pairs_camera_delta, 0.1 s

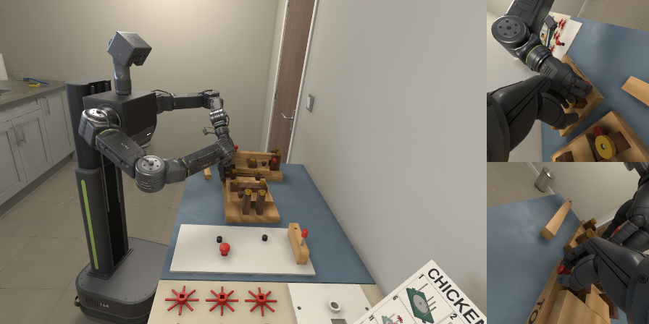R -90 71 1210, 4 90 43, -9 -43 90, 12, tips 13 24 104, 20 49 106, 6 49 105, -9 36 47, -18 35 43. L -72 -9 1241, 25 87 43, -14 -40 90, 17, tips 13 -24 104, 19 -54 105, 4 -52 105, -8 -34 55, -18 -33 50. Base. Camera 1469, 10 -91 -41

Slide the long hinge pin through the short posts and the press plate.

R: position x=+3 y=-2 z=+2 rotation rx=-1.0 ry=-0.1 rz=+1.4 grip=-12 thumb thumb_x=+2 thumb_y=+20 thumb_z=-7 index index_x=-2 index_y=-10 index_z=-4 middle middle_x=-1 middle_y=-10 middle_z=-4 ring ring_x=+0 ring_y=+0 ring_z=+0 little little_x=+1 little_y=-1 little_z=+1 | L: position x=-5 y=+4 z=-2 rotation rx=+0.6 ry=+1.1 rz=+0.4 grip=+6 thumb thumb_x=+0 thumb_y=+0 thumb_z=+0 index index_x=+3 index_y=-6 index_z=+2 middle middle_x=+3 middle_y=-7 middle_z=+2 ring ring_x=+0 ring_y=+0 ring_z=+0 little little_x=+0 little_y=+0 little_z=+0 | base forward=+0 left=+0 turn_left=+0.0
